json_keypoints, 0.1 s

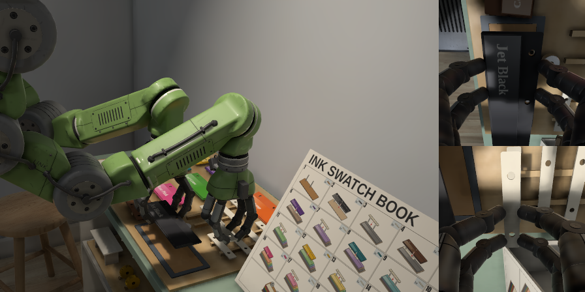R 457 -217 811, 0 0 -100, 100 0 0, 10, tips 18 -13 145, 18 13 145, -18 13 145, -18 -13 145. L 366 -90 813, -1 0 -100, 100 -1 -1, 52, tips 18 34 147, 18 -35 146, -18 -34 146, -18 34 146. Base. Camera -11 -978 1368, 46 80 -38, 88 -48 5
{"right": {"points": [457.0, -217.2, 930.8, 441.6, -217.4, 810.8, 471.9, -217.4, 810.7], "thumb": [18.4, -12.9, 145.4], "index": [18.4, 13.4, 145.2], "middle": [-18.4, 13.0, 145.2], "ring": [-18.4, -13.4, 145.2]}, "left": {"points": [366.8, -90.5, 932.7, 401.9, -90.6, 812.4, 329.5, -89.6, 813.1], "thumb": [18.4, 33.7, 146.8], "index": [18.4, -34.7, 146.2], "middle": [-18.4, -34.2, 146.3], "ring": [-18.4, 34.3, 146.5]}, "base": [0.0, 0.0, 0.000]}

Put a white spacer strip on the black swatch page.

{"right": {"points": [457.0, -217.2, 930.9, 446.8, -217.5, 810.9, 466.8, -217.5, 810.9], "thumb": [18.4, 10.8, 132.2], "index": [18.4, -21.1, 124.0], "middle": [-18.4, -22.1, 123.6], "ring": [-18.4, 21.4, 123.7]}, "left": {"points": [366.8, -90.1, 930.5, 394.9, -90.3, 810.3, 336.9, -89.6, 810.7], "thumb": [18.4, 18.4, 143.3], "index": [18.4, -13.3, 141.3], "middle": [-18.4, -12.8, 141.1], "ring": [-18.4, 13.9, 141.9]}, "base": [0.1, -0.1, 0.000]}
